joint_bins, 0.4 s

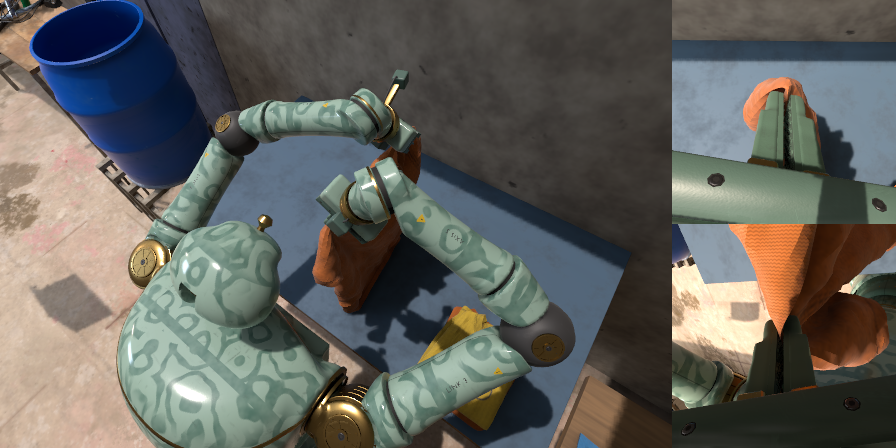R joints 127 33 -67 114 -83 97 64, 335 -20 424, 0 51 -86, -1 -86 -51, 2. L joints 123 7 -78 78 105 -112 -88, 607 -15 426, 70 -5 -72, -19 -98 -12, 4. Torso joints 269. Base. Camera 72 -286 1020, 38 37 -85, 60 -79 -8

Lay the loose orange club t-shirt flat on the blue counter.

119 102 116 130 113 107 153 0 114 162 125 165 121 137 117 14 128 128 128 128
